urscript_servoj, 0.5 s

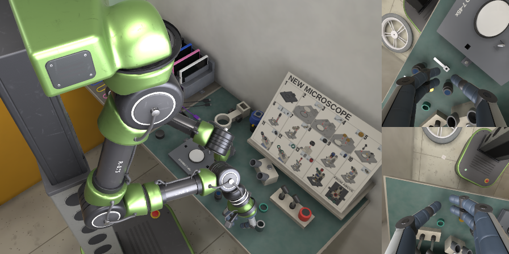R joints 5 -28 112 -36 -62 -115, 306 -300 856, 0 0 -100, -51 86 0, 15, tips 0 -17 145, 12 15 147, -12 15 147. L joints -51 7 72 -33 -84 -76, 372 -74 804, -7 -11 -99, 68 72 -13, 20, tips 0 19 145, 12 -18 147, -12 -18 147. Torso joints 764. Base. Camera -59 -692 1991, 28 56 -78, 89 -45 0
servoj([0.0955, -0.4956, 1.9470, -0.6238, -1.0836, -2.0094]) # right
rq_move(225) # right
set_thumb([0.000, -0.017, 0.145]) # right
set_index([0.012, 0.015, 0.147]) # right
set_middle([-0.012, 0.015, 0.147]) # right
servoj([-0.8927, 0.1237, 1.2492, -0.5732, -1.4582, -1.3298]) # left
rq_move(215) # left
set_thumb([0.000, 0.019, 0.145]) # left
set_index([0.012, -0.018, 0.147]) # left
set_middle([-0.012, -0.018, 0.147]) # left
set_torso([0.764])
set_base([0.000, 0.000, 0.0000])

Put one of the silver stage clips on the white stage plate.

set_index([0.012, 0.016, 0.147]) # right
set_middle([-0.012, 0.016, 0.147]) # right
servoj([-0.8850, 0.3234, 0.8876, -0.3572, -1.7260, -0.5937]) # left
set_index([0.012, -0.018, 0.146]) # left
set_middle([-0.012, -0.018, 0.146]) # left
